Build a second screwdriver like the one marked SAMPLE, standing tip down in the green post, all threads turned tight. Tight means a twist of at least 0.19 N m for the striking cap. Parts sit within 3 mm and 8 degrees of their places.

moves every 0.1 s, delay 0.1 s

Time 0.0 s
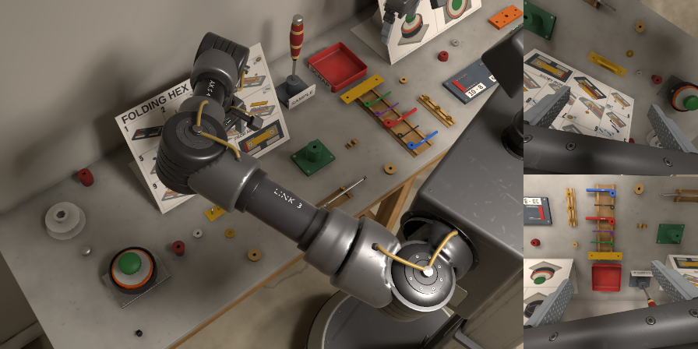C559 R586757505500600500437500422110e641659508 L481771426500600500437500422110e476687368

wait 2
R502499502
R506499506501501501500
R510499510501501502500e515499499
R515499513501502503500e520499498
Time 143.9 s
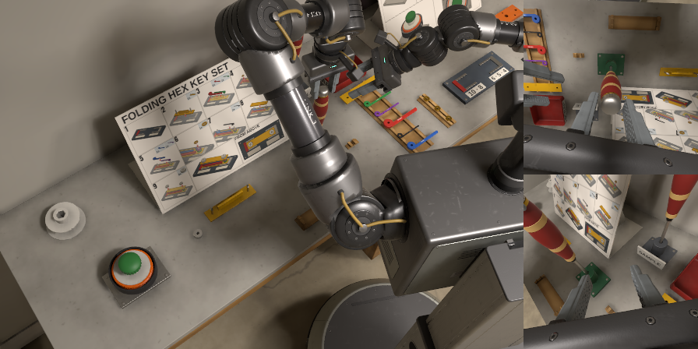C559 R559790486424565499499500600055e674747486 L539770464500600500411500454035e499674421

L500500500500442500500
L500500500500441500500
L500500500500440500500e497504502
L500500500500440500500
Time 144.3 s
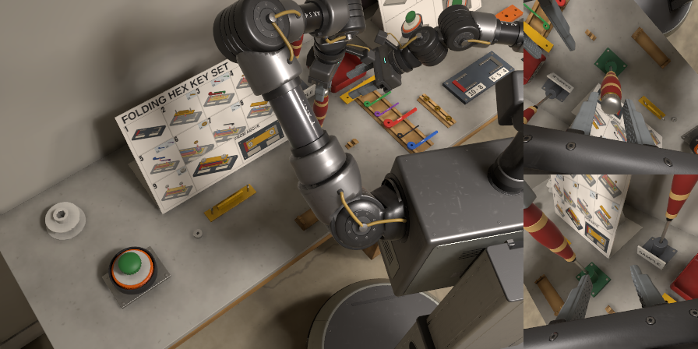C559 R559790486424565499499500600055e674747486 L539769464500600500467500405035e498676422

L500499500501441500500
L500499500501441500500e496504501
L500500500500441500500
L500500500500441500500
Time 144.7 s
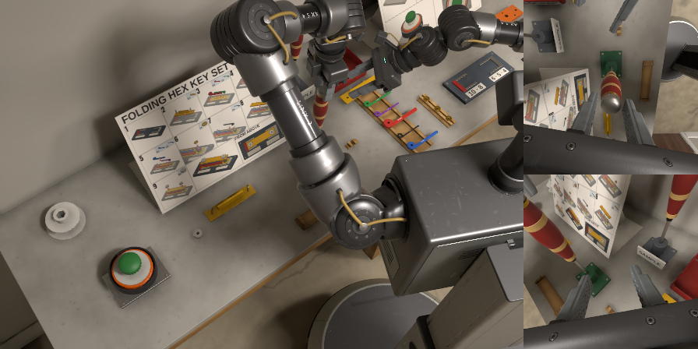C559 R559790486424565499499500600055e674747486 L539769464500600500547500412035e497678423

L500500500500441500500e497504502
L500499500500440500500
L500499499500441500500
L501500499500440500500e497504501
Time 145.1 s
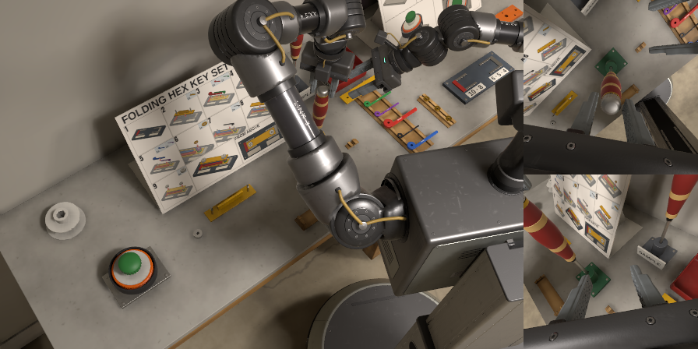C559 R559790486424565499499500600055e674747486 L539769464500600500597500474035e496679424

L500500500500441500500
L500500500500441500500
L500500500500441500500e498503502
L500500500500441500500
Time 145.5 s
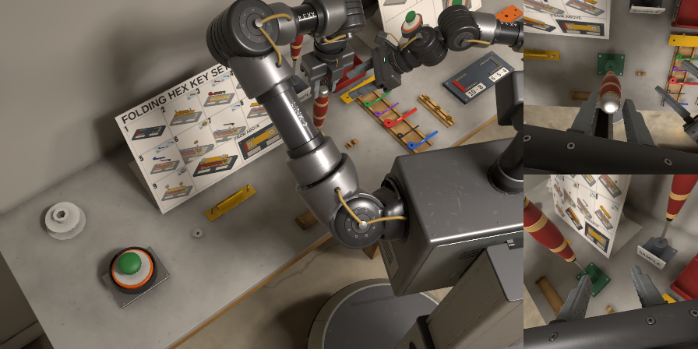C559 R559790486424565499499500600055e674747486 L539769464500600500584500554035e494682425

L500500500500441500500
L500500499500441500500
L500499500500441500500e499503501
L500499500500440500500
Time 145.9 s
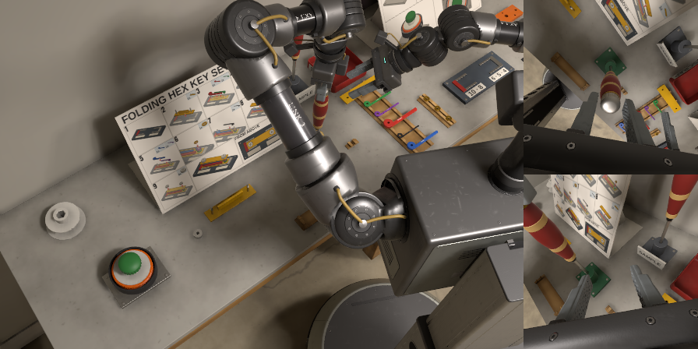C559 R559790486424565499499500600055e674747486 L539769464500600500519500598035e493683425

L501499500500441500500
L501500499500440500500e501499500
L500500500500441500500e504492497
L500500500500441500500
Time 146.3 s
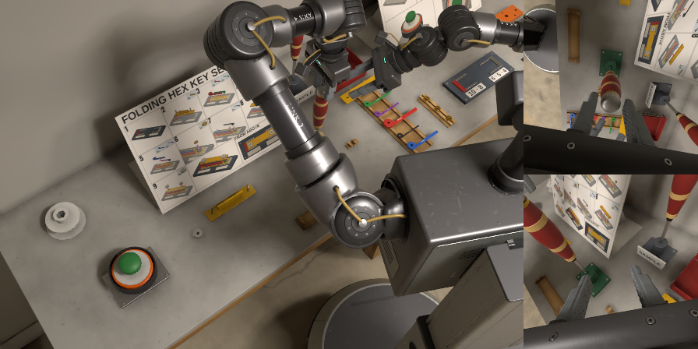C559 R559790486424565499499500600055e674747486 L539769464500600500440500580035e493684426

L500499500500441500500e500501500
L500500499500449500500
L500500500500466500500
L500500500500483500500
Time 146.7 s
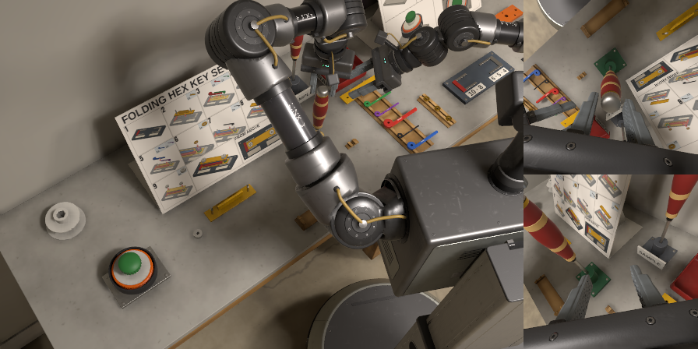C559 R559790486424565499499500600055e674747486 L539769464500600500401500514035e493684425

L500500500500493500500
hold
hold
L500500500500501500464
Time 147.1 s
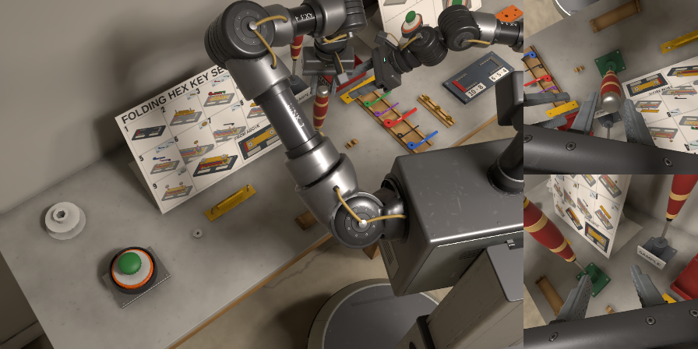C559 R559790486424565499499500600055e674747486 L539769464500600500400500498035e493684426

hold
hold
hold
hold
